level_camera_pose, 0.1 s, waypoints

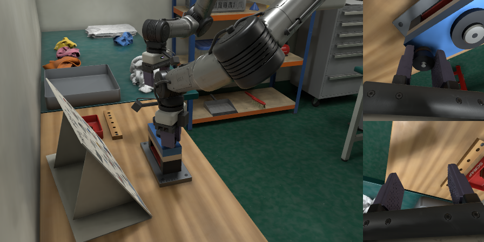R -81 444 1184, 0 100 0, -62 0 -78, 70. L -21 508 867, 0 100 0, 42 0 91, 30. Base. Camera 633, 1 46 89, 100 -2 0
R480611546500600500438500422070 L495627467500600500542500591030 B500500500

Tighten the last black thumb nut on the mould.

R480611546500600500437500422070 L495627467500600500541500591020
